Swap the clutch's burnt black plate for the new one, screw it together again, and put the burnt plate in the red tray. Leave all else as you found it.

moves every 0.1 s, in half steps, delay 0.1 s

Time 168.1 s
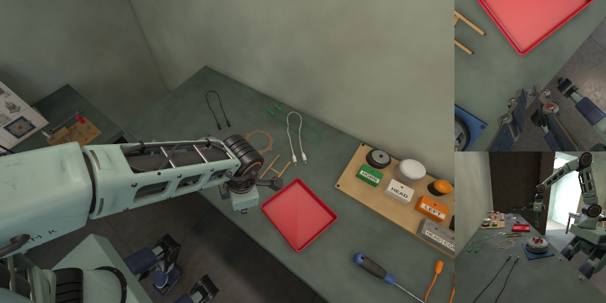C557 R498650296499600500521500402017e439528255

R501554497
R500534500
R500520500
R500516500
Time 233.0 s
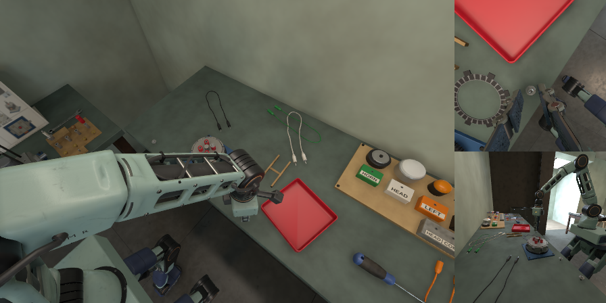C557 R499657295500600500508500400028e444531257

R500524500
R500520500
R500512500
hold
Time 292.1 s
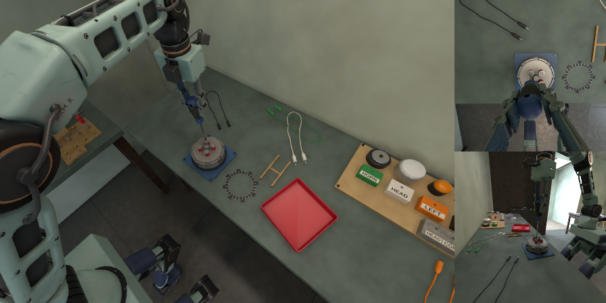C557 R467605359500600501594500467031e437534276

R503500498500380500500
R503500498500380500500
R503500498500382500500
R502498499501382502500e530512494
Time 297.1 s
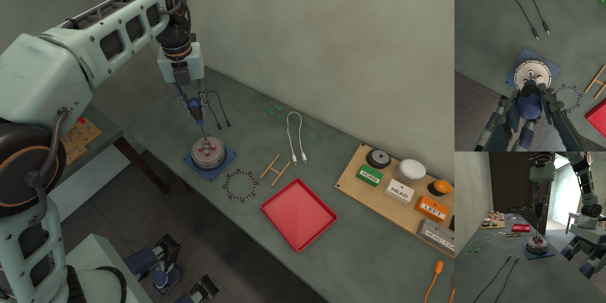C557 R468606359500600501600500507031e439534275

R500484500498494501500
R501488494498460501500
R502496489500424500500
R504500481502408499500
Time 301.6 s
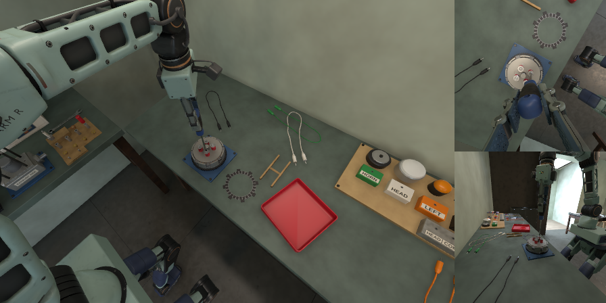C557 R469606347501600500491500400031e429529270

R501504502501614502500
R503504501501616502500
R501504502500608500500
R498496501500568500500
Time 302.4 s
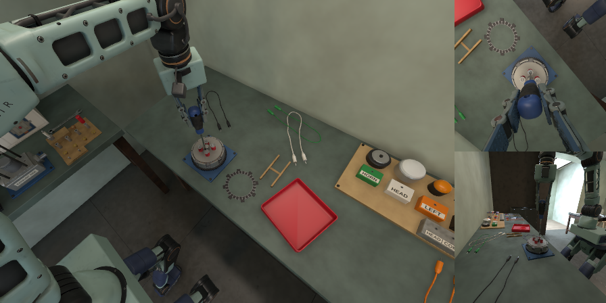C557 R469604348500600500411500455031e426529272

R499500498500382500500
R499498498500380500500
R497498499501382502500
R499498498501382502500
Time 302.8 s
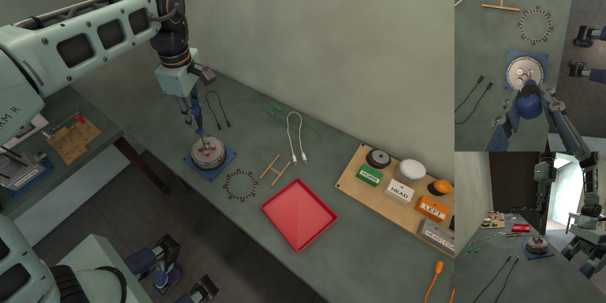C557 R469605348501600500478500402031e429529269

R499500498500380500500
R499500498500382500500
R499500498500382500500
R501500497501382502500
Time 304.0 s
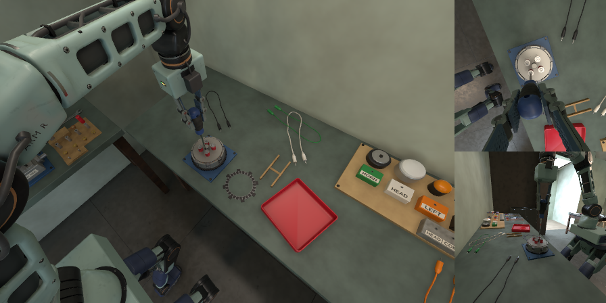C557 R469604347500600500561500579031e438530265

R503498501502386499500
R501498502502400499500
R501500502500420500500
R501510502500456500500
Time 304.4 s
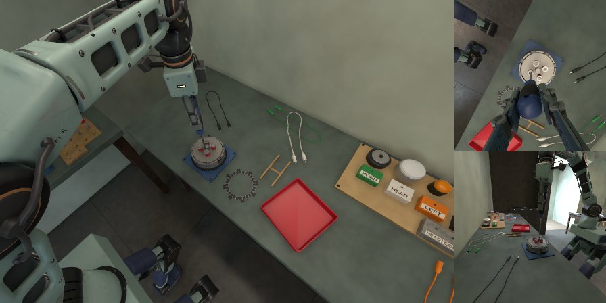C557 R469604347500600500483500599031e443532263

R500518500
R499512498500498500500
hold
R500502500
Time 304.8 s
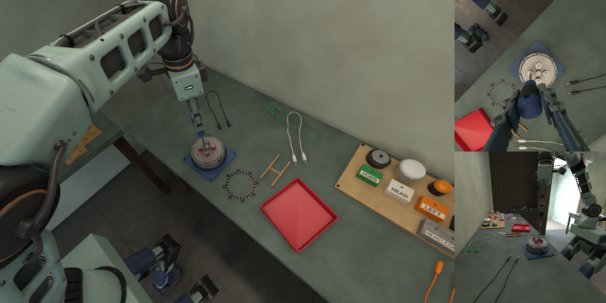C557 R469606347500600500464500593031e444532263

R500502500500500500500
hold
R500502500500508500500
R500504500500548500500
R497506499500590500500
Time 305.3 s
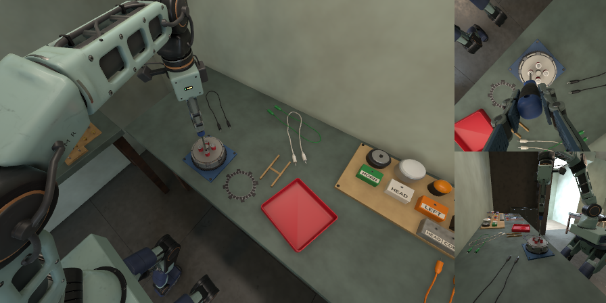C557 R469606347500600500471500596031e444532263

R497506499500610500500
R498506501498616501500e483494504
R497506502498616501500
R497506502498616501500
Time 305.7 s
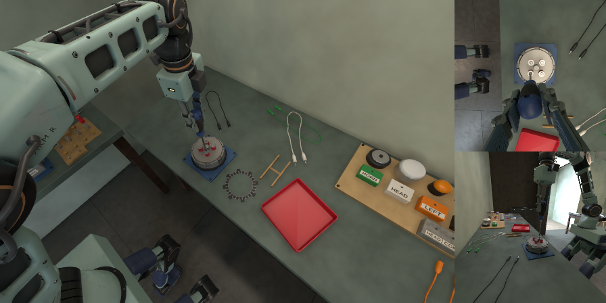C557 R469606347500600501550500587031e440530264

R496506501500616500500
R497506502500616500500
R497506502501618502500
R498506504499618503500
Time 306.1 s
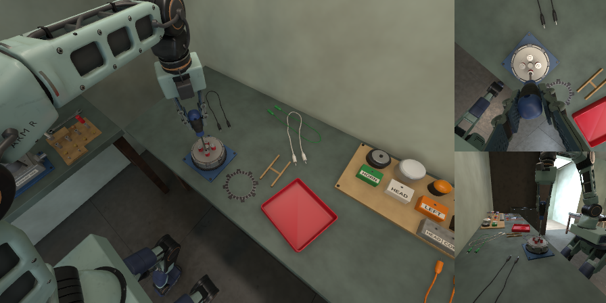C557 R469606347501600501598499519031e435529266

R498506504499616503500
R498506504500618500500
R498506504500618500500
R499506506501614502500
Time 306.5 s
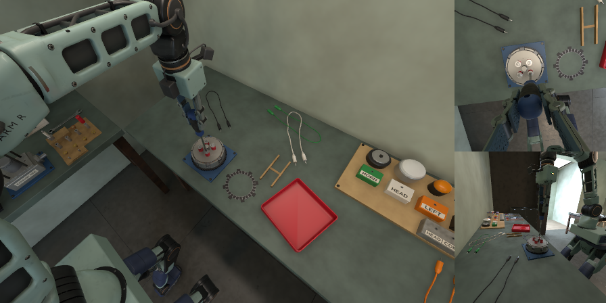C557 R468606347501600501578499437031e432528267

R501506504501616502500
R501506504501618502500e496502505
R501506504501616502500
R501506504501618502500
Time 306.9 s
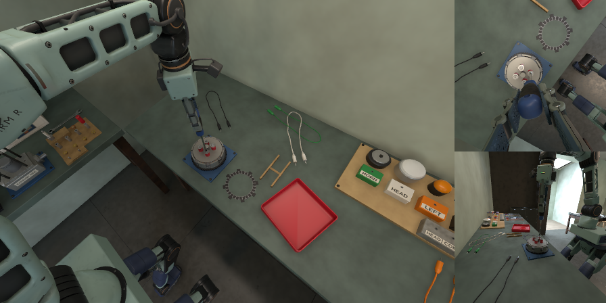C557 R469606347501600500503500400031e430529269

R501506504500616500500
R499506503500618500500
R501506502500616500500
R501504502500608500500
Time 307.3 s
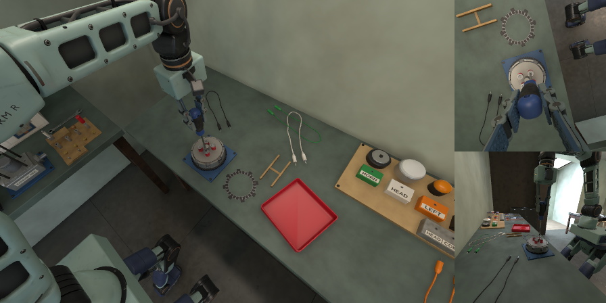C557 R469606348500600500426500433031e428529271

R501498502500570500500
R498490501500518500500
R498488501503454501500
R498492501503406501500
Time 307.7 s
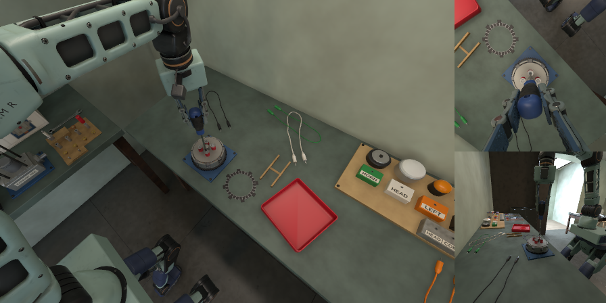C557 R469606348500600499406500467031e426529272

R499500498500386500500
R497500499500382500500
R497500499500380500500
R499498498500380500500e516500489
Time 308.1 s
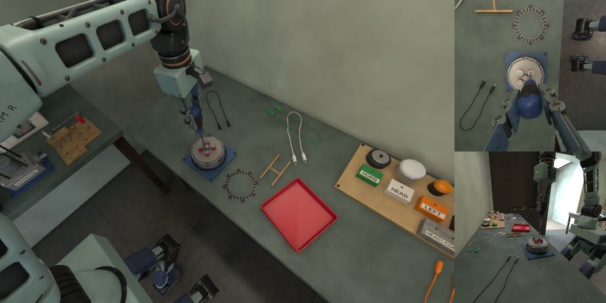C557 R469605348500600500457500410031e428529270

R499498498500382500500
R501500497501382502500
R499500498501380502500
R499500498500380500500
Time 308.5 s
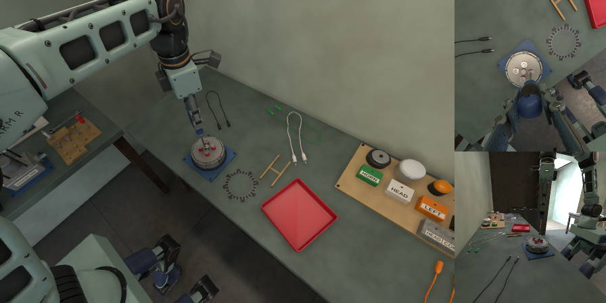C557 R468605347500600501554500416031e431528268

R501500497500382500500
R501500497500382500500
R501498497501380502500
R501498497501380502500
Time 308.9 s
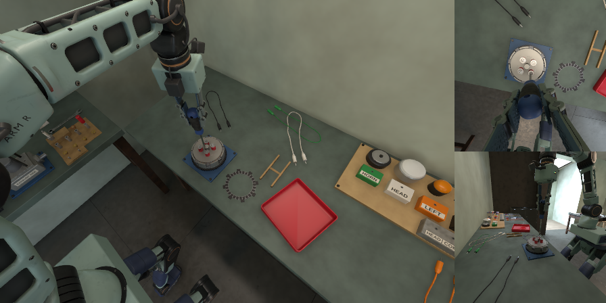C557 R468605347500600501599500489031e433529267

R503500498502380499500
R503500501502382499500
R503498501500382500500e526508492
R503498501500380500500
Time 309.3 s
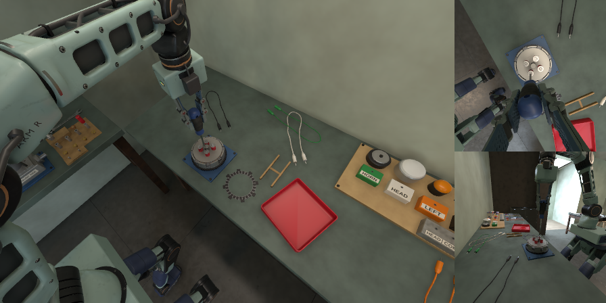C557 R469605347500600501571500571031e436529265

R503500501501382502500
R501500502503382501500
R503500501502398499500
R500500500500422500500
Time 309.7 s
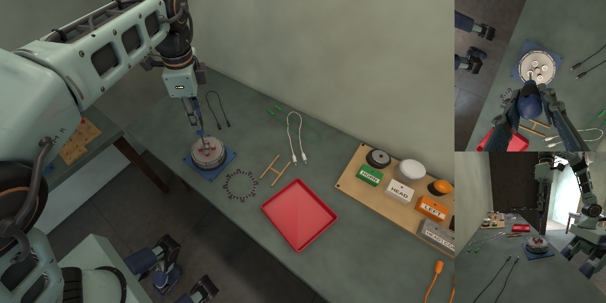C557 R469605347499600501491499600031e442531264

R500508500500456500500
R501516502500484500500
R500512500
hold
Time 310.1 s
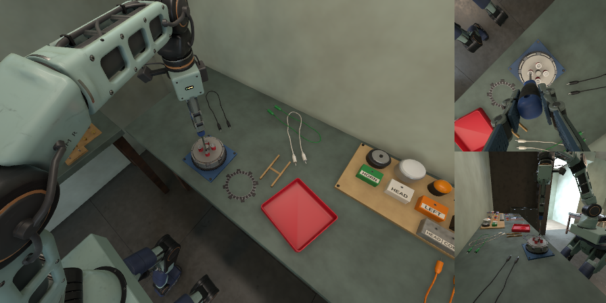C557 R469606347500600500464500593031e444532263

R500504500
hold
R500504500500508500500
R499506498500548500500
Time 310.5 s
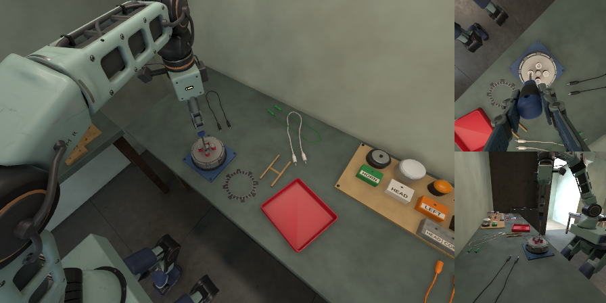C557 R469606347500600500464500593031e444532263

R497506499500592500500
R497506499500614500500
R498506501498616501500
R498506501498616501500
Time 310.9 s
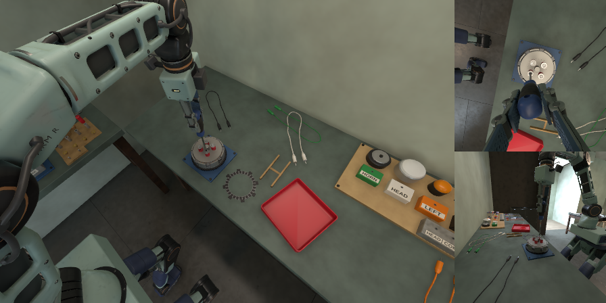C557 R469606347500600501529499596031e440531264

R497506502500618500500
R496506501500616500500
R497506502500616500500
R497506502499616503500
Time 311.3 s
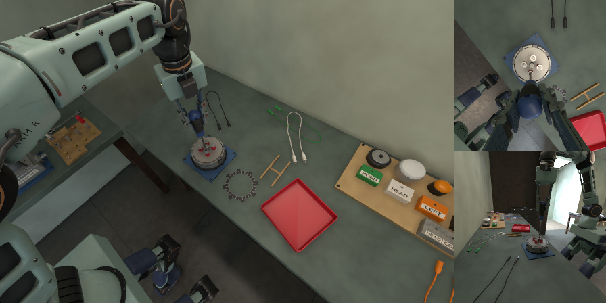C557 R469606347500600501592499539031e435529266

R498506504501616502500e493500505
R498506504501618502500
R498506504501618502500
R498508504501618502500
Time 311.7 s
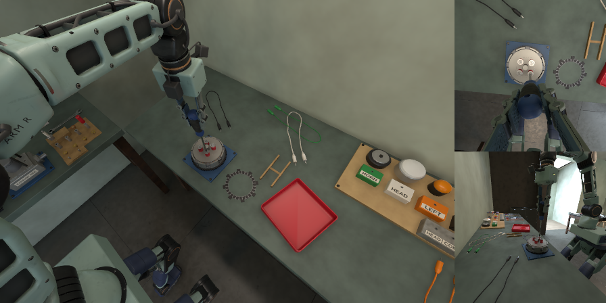C557 R469606347501600501589500455031e433529267

R498508504501616502500
R499508506501616502500
R501508504501616502500
R501508504501618502500
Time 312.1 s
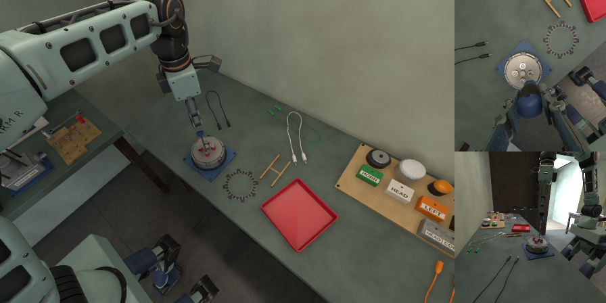C557 R469607347501600500525500403031e430529269

R501508504501618502500
R501508504501618502500
R501508502503618501500
R501508502502616499500
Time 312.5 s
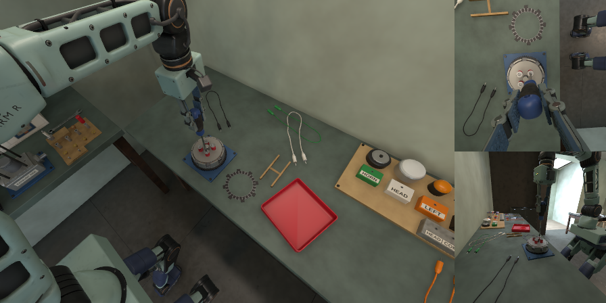C557 R469607348500600499442500419031e428529271

R501506502500610500500
R501498502500570500500
R500492500500520500500
R498490501503456501500
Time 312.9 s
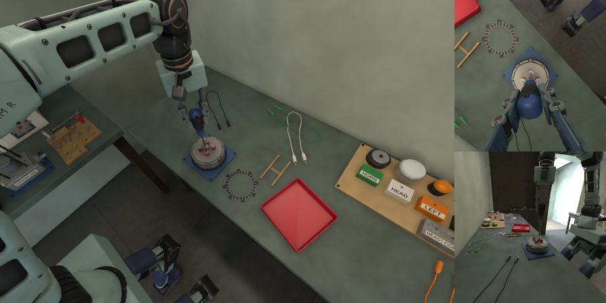C557 R469607348500600499406500467031e426529272

R498492501503406501500
R500498500500386500500
R499500498500384500500e516500491
R497500499500384500500
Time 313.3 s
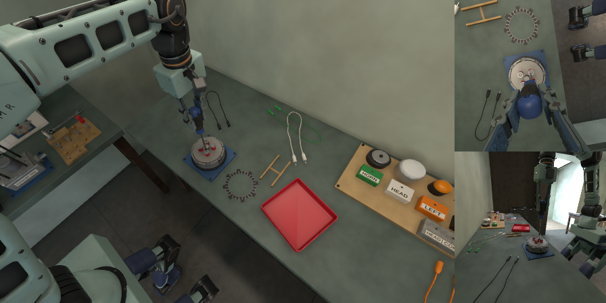C557 R469605348501600500447500415031e427529271

R499498498500380500500
R499498498500382500500
R499500498501382502500
R498500497501382502500
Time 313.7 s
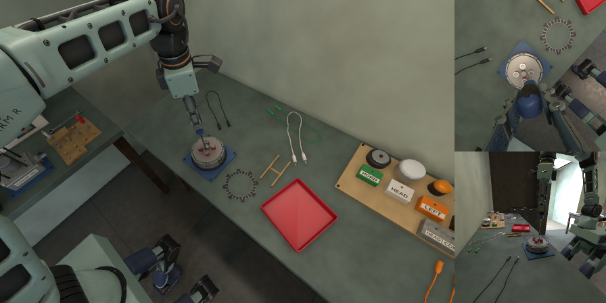C557 R468605348501600501533500406031e430529269

R501500497500380500500
R501498497502382499500
R501498497500380500500
R501500497500382500500
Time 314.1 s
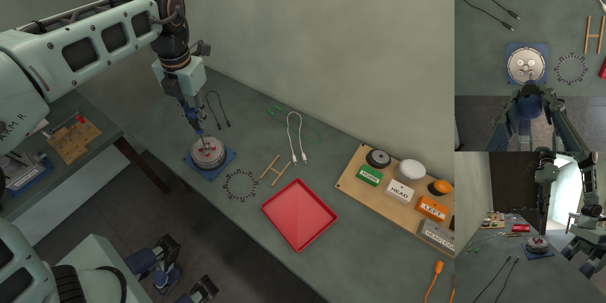C557 R468605347500600501595500468031e432529267

R502500499500382500500e522504490
R503500498500382500500
R503500498501382502500
R501500502501380502500
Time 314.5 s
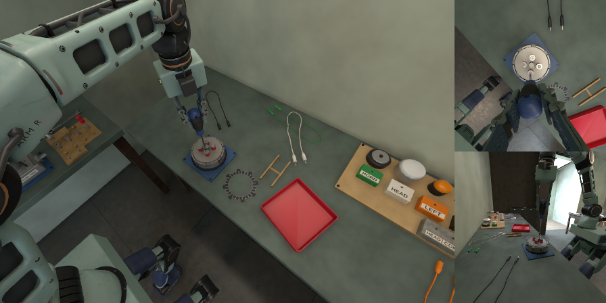C557 R469605347500600500585500553031e436529266

R503498501502380499500
R503498501502380499500
R503498501502384499500
R501500502501400502500
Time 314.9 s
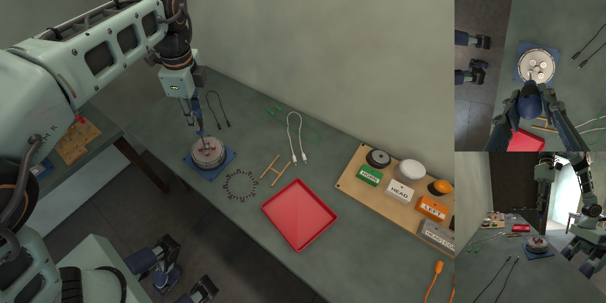C557 R469605347500600501511500599031e440531264

R501502502500424500500
R500510500500456500500
R500516500500484500500
R500512500
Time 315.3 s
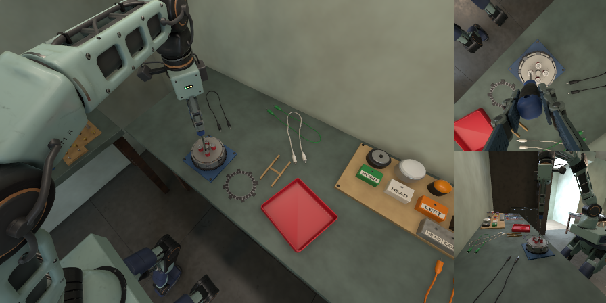C557 R469606347500600500464500593031e443532264

hold
hold
hold
R500506500500548500500
R499508498500596500500
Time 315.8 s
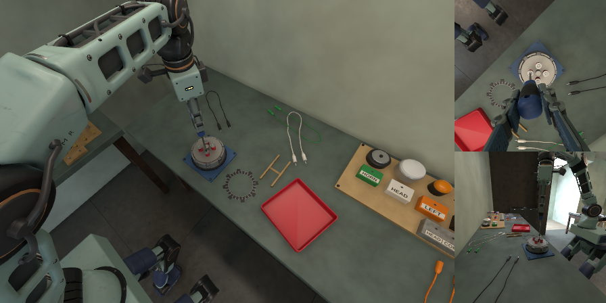C557 R469607347500600500464500593031e443532264

R497508499500614500500
R498508501498616501500
R497508502498618501500
R497508502500620500500
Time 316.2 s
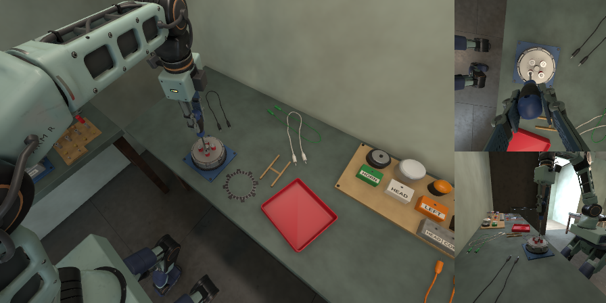C557 R469607347500600501538500592031e439530265

R497508502500618500500e487496502
R498508501501616502500
R499508503501616502500
R498508504500616500500
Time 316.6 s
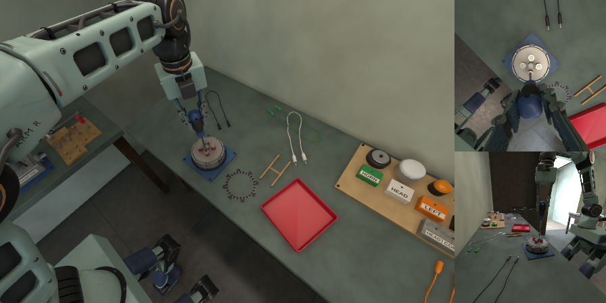C557 R469607347500600501596500529031e435529266

R496508505498618501500
R498508504501616502500
R498508504501618502500
R498508504501616502500
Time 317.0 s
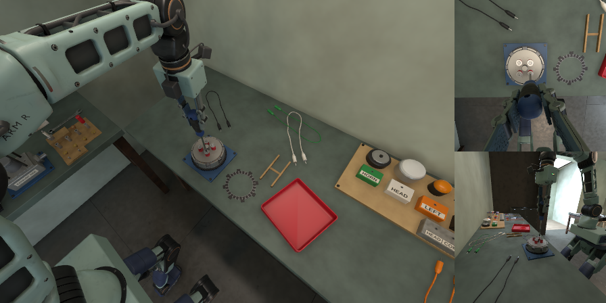C557 R469607347501600500590499456031e432529268

R499508506501618502500
R501508504501618502500
R501508504501616502500
R501508504501616502500
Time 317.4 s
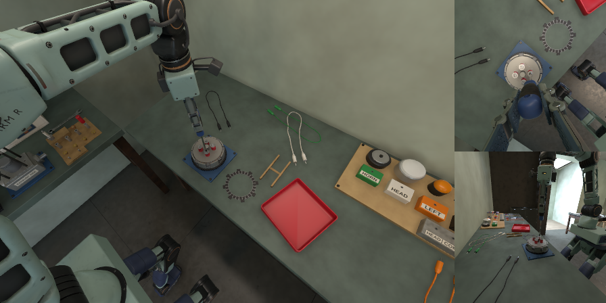C557 R469607347501600500513500401031e429529270

R501508504503618501500
R502508503502616499500
R502508503500620500500
R501508502500610500500
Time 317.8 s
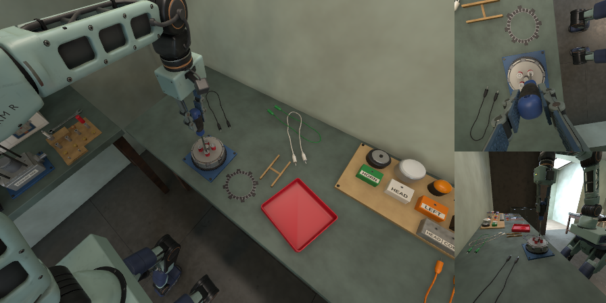C557 R469607348500600500434500425031e427529272

R501500502502570499500e498498497
R500492500502518499500
R501490502501456502500
R498494501503408501500
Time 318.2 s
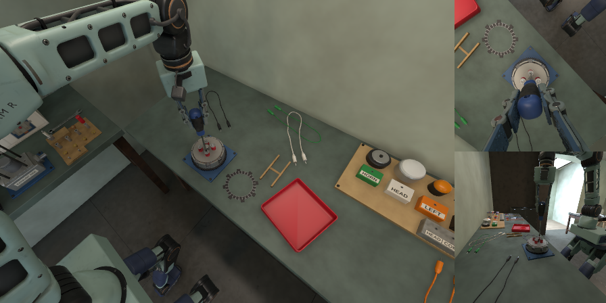C557 R469606348500600499406500466031e426529272

R497498499502388499500
R497498499500382500500
R497498499500380500500
R499500498500380500500
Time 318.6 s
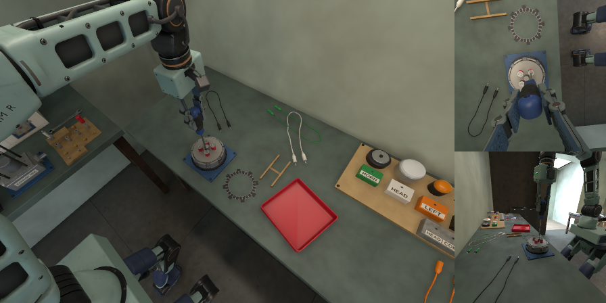C557 R469605348501600500457500410031e428528271

R499500498500380500500
R499500498501380502500
R499500498501382502500
R499498496500382500500
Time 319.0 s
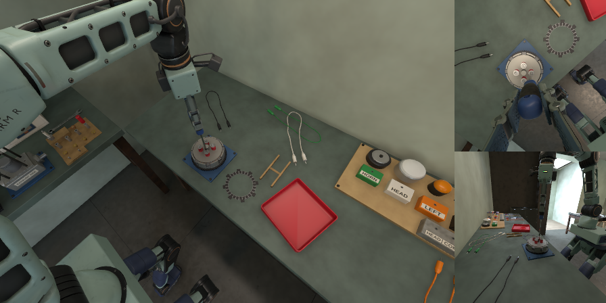C557 R469606348500600501544500410031e430528269

R501500497500382500500
R501500497500380500500
R502500499502382499500e519502489
R502498499503380501500
